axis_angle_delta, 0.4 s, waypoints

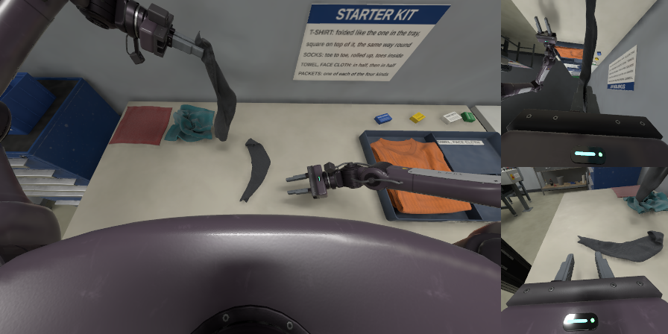R 339 -151 116, -1 90 -44, 100 1 0, 40. L 590 135 459, 0 -90 -44, 100 1 -2, 4. Base. Head 0 63. Camera 119 0 713, 45 0 -89, 0 -100 0

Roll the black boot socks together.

right position: 0.0 0.0 0.0
left position: 4.8 -3.9 -0.4; rotation: 0.91 -0.23 0.33 0.6; gripper: 0.6
base: 0.0 0.0 0.0
head: 0.1 0.0
